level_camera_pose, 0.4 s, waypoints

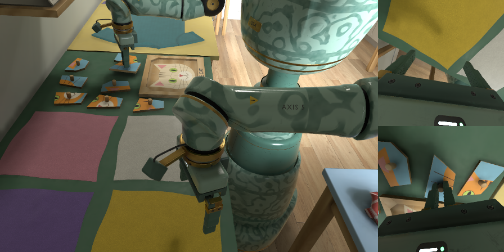R -205 508 939, -1 100 0, -38 -1 92, 12. L 37 443 313, 1 100 0, -35 0 94, 110. Base. Camera 1307, 3 65 76, 100 -5 0
R449627485499600500462499592012 L509611328501600500465500594110 B500500500

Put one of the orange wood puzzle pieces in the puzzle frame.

R480625464500600500452500588008
